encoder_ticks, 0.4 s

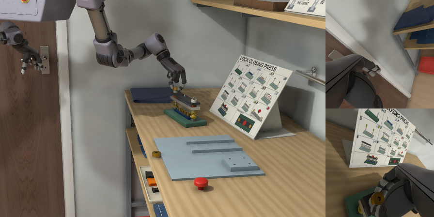R joints 27 -7 64 -43 -95 93, 543 -319 127, 0 0 -100, -4 -100 0, 23, tips 15 28 124, 22 66 125, 5 65 125, -12 42 56, -28 39 51. L joints -34 33 137 11 -63 26, 320 340 175, 0 0 -100, -100 0 0, 96, tips 15 12 123, 26 -105 124, 5 -106 125, -16 -106 122, -40 -102 103. Torso joints 605. Base. Camera -1264 -1224 589, 85 46 -27, 48 -88 1
2355,1972,2781,1561,973,3109,23,15,28,124,22,66,125,5,65,125,-12,42,56,-28,39,51,1662,2420,3605,2176,1326,2345,96,15,12,123,26,-105,124,5,-106,125,-16,-106,122,-40,-102,103,605,0,0,2048

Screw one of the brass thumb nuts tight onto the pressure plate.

2456,1982,2623,1619,858,3363,8,17,43,120,21,58,123,5,58,122,-12,42,56,-27,39,52,1663,2421,3605,2177,1325,2345,96,15,12,123,26,-105,124,5,-106,125,-16,-106,122,-40,-102,103,605,0,0,2048
